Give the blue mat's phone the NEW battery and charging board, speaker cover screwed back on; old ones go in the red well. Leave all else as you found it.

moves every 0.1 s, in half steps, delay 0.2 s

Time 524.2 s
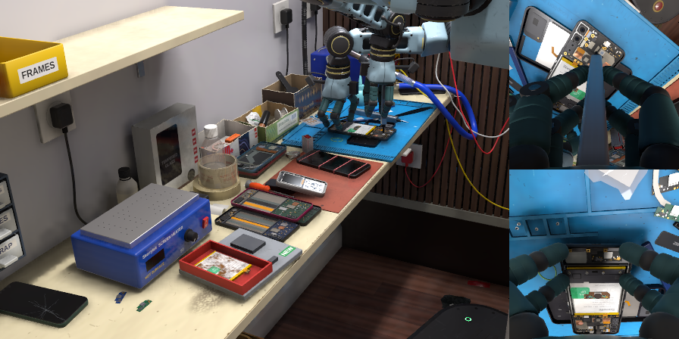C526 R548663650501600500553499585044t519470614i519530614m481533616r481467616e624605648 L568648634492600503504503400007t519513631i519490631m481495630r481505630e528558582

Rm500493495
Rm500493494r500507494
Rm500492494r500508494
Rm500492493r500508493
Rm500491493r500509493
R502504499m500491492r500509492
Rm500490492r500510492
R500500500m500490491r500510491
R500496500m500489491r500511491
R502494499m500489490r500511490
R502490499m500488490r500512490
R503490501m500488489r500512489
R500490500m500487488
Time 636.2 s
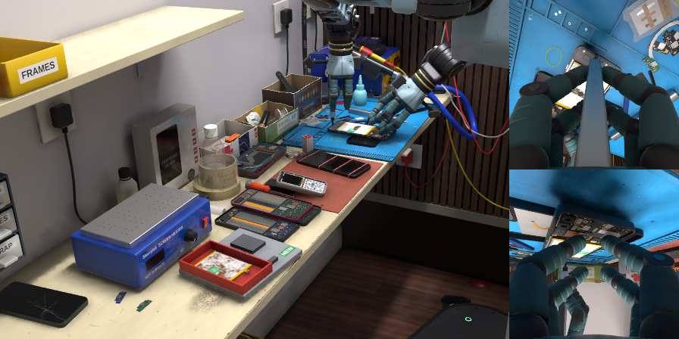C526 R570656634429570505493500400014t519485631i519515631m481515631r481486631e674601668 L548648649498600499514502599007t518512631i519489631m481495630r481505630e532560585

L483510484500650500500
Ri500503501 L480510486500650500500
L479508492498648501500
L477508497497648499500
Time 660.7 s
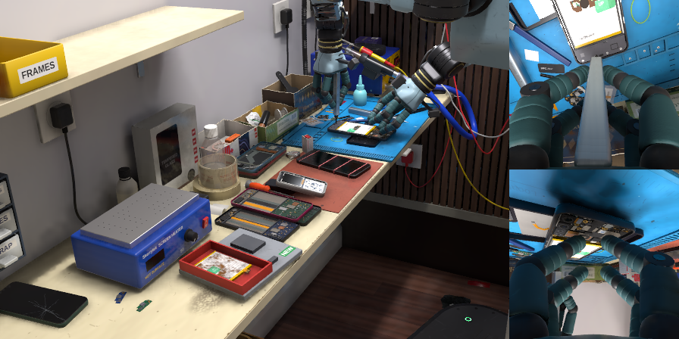C526 R570656634429570505492500400014t519484631i519515631m481515631r481486631e674601668 L544647658502600501422502437007t519513631i519490631m481495630r481505630e537557589

Rt501500501
hold
hold
Ri500502501
L499506498
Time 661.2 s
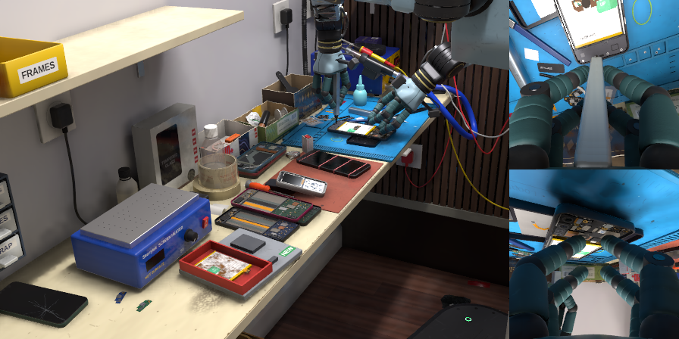C526 R570656634429570506492500400014t519485631i519515631m481515631r481486631e674601668 L544648658502600500423502436007t519513631i519490631m481495630r481505630e537558590

L500496500
L500492500
L500492500503502501500
L500496500
Rt501499500 L499502498
L499508498502500499500
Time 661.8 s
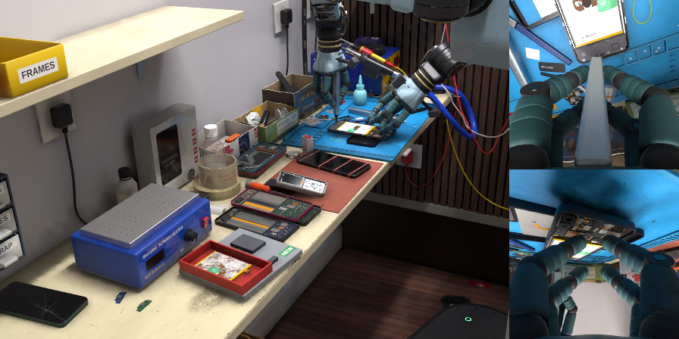C526 R570656634429570505492500400014t519485631i519515631m481515631r481486631e674601668 L544647659502600501423502436007t519513631i519490631m481495630r481505630e537557589

L500514500
L502514499
L502514499
hold
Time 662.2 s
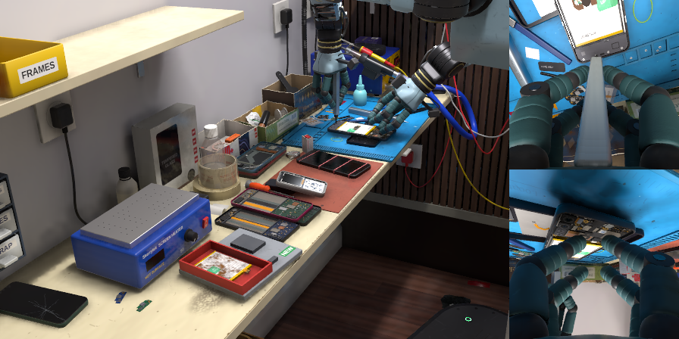C526 R570656634429570505492500400014t519485631i519515631m481515631r481486631e674601668 L544647659502600502423503437007t519513631i519490631m481495630r481505630e537557589

hold
hold
L504512502500524500500
L508512505500550500500
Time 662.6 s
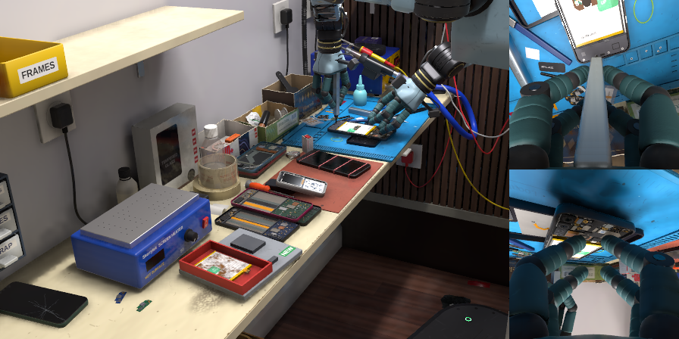C526 R570656634429570505492500400014t519485631i519515631m481515631r481486631e674601668 L544648659503600502423503436007t519513631i519490631m481495630r481505630e537558589

L515512505500588500500
L520512502501618502500
L522510498503638501500
L522510494502646499500
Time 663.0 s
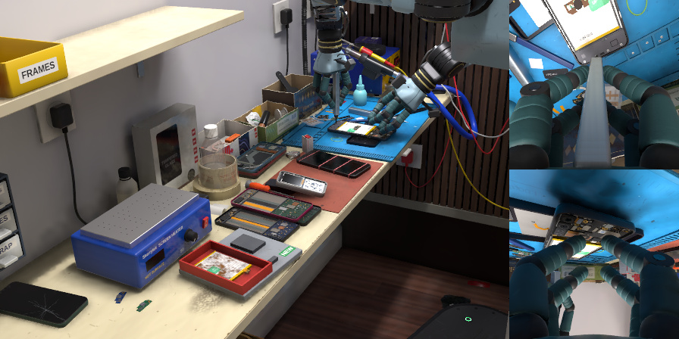C526 R570656634429570505492500400014t519485631i519515631m481515631r481486631e674601668 L545648659503600500410503456007t519513631i519490631m481495630r481505630e538560590

Rt501500501i500503501 L521512492500648500500
L518512487500650500500
L517512482500650500500
L513510478500650500500
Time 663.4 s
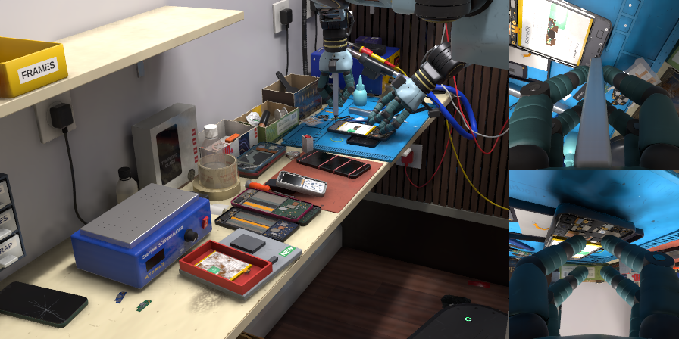C526 R570656634429570505492500400014t519485631i519515631m481515631r481486631e674601668 L549648659502600499406503533007t519513631i519490631m481495630r481505630e538561590

L507510477500648500500e488500491
L502510476500648500500e485500490
Rt501499500 L497512476499648498500e484496486
Ri500501500 L492512475499650498500
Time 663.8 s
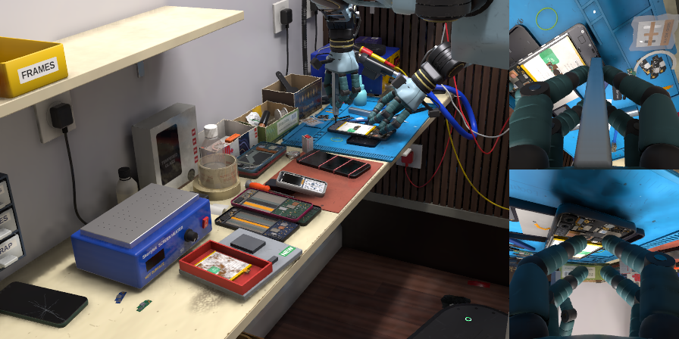C526 R570656634429570506492500400014t519486631i519516631m481515631r481486631e674601668 L551648656500600497463502593007t519513631i519490631m481495630r481505630e537562589

L486512478499650498500
L483510480500650500500
L481510484498648501500
Ri500501501 L477510488498648501500
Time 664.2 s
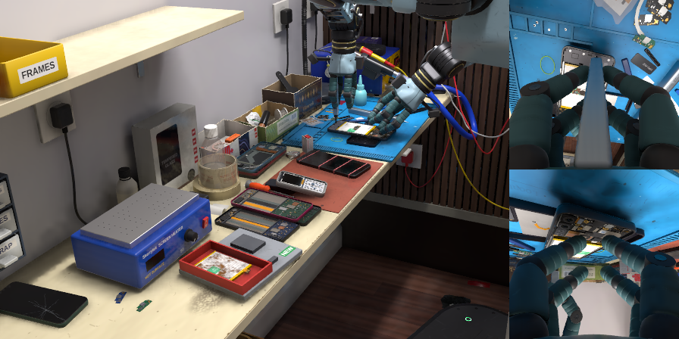C526 R570656634429570506492500400014t519485631i519515631m481515631r481486631e674601668 L550648652498600498545503589007t519513631i519490631m481495630r481505630e534560587

L474510492498648501500
L474510495498648501500
L475510501498648501500
L476510507498650501500
